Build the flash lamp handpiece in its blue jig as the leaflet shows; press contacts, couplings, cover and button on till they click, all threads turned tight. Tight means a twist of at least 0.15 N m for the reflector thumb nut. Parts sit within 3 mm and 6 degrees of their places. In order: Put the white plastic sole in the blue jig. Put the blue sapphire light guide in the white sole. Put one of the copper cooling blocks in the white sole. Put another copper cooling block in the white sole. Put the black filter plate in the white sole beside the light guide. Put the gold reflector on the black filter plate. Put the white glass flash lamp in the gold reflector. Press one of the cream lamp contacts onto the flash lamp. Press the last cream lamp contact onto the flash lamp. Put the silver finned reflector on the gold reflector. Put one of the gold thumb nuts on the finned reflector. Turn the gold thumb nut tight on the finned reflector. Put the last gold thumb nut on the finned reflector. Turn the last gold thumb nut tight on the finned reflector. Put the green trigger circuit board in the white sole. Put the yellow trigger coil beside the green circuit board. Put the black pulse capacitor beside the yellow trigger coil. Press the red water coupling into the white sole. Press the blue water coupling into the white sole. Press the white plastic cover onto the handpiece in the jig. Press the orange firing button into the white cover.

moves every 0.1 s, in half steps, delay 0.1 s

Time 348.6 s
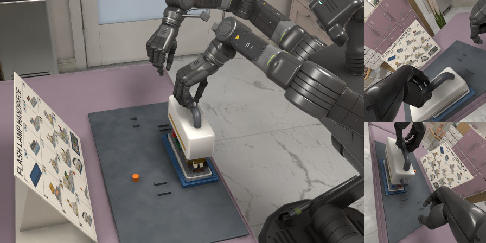C537 R492692576500600500449500414012t515528624i515567626m506543574r490540566l479539560e562663644 L511685521502600497598499518014t516469624i523439625m505440625r488443621l472444609e571633456

L502540499e474548495
L504540499500500500500e475552493
L502542499e479552494
L502536499e485538496
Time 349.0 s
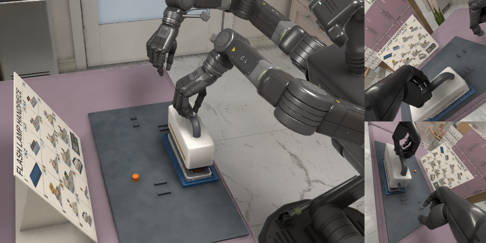C537 R492692576500600500449500414012t515528624i515567626m506543574r490540566l479539560e562663644 L511694521502600497598498518014t516469624i523439625m505440625r488443621l472444609e567643454

L504522499e491520502
Le495510505
hold
hold
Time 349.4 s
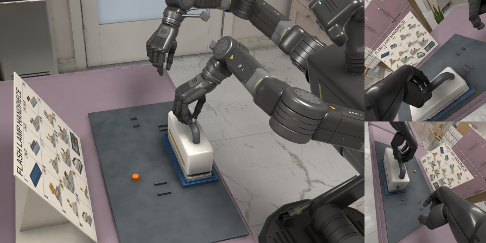C537 R492692576500600500449500414012t515528624i515567626m506543574r490540566l479539560e562663644 L511697521502600497598498518014t516469624i523439625m505440625r488443621l472444609e566645453

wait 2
L502498499500498500500
L502502499
L502506499
L502506499
L502506499
